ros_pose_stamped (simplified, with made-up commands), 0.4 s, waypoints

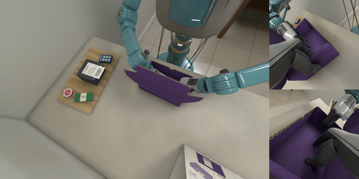R 468 9 17, -6 0 -100, 2 100 0, 29, tips 15 17 124, 15 79 125, 6 44 73. L 454 147 42, 0 7 -100, 1 100 7, 7, tips 15 -30 124, 16 -57 124, 6 -47 69. Base. Camera 753 84 657, -28 -26 -93, -48 87 -10
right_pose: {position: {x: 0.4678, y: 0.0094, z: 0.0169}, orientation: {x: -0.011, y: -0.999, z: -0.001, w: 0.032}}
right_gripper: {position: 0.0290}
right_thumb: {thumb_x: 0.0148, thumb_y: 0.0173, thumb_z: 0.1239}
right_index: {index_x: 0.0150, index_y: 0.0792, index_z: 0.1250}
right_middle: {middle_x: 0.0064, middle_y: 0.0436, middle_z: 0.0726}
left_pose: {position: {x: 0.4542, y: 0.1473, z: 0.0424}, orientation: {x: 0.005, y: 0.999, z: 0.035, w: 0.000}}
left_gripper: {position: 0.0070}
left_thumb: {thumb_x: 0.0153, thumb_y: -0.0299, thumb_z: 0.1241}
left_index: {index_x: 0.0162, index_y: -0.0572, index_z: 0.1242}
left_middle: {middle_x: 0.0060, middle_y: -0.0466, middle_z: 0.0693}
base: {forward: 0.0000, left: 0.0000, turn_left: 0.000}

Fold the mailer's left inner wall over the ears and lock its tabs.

right_pose: {position: {x: 0.4678, y: 0.0054, z: 0.0058}, orientation: {x: -0.013, y: -0.999, z: 0.012, w: 0.036}}
right_gripper: {position: 0.0325}
right_thumb: {thumb_x: 0.0149, thumb_y: 0.0137, thumb_z: 0.1248}
right_index: {index_x: 0.0147, index_y: 0.0797, index_z: 0.1254}
right_middle: {middle_x: 0.0064, middle_y: 0.0436, middle_z: 0.0718}
left_pose: {position: {x: 0.4559, y: 0.1473, z: 0.0408}, orientation: {x: 0.007, y: 1.000, z: 0.025, w: -0.001}}
left_gripper: {position: 0.0055}
left_thumb: {thumb_x: 0.0153, thumb_y: -0.0308, thumb_z: 0.1241}
left_index: {index_x: 0.0153, index_y: -0.0595, index_z: 0.1253}
left_middle: {middle_x: 0.0060, middle_y: -0.0436, middle_z: 0.0700}
base: {forward: -0.0009, left: -0.0002, turn_left: 0.000}
